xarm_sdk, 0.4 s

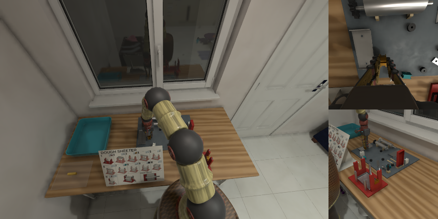R 647 -7 67, 1 0 -100, -41 -91 -1, 19. Base. Camera 54 156 1089, 59 -31 -74, -46 -89 0
arm.set_servo_cartesian([646.7, -7.1, 67.3, -179.7, -0.3, -23.9])
arm.set_gripper_position(120)
base.move(0.0, 0.0, 0.0)

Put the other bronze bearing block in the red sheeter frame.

arm.set_servo_cartesian([583.5, -37.3, 150.9, -179.8, -0.3, -23.4])
arm.set_gripper_position(0)
base.move(-0.2, 0.0, 0.0)
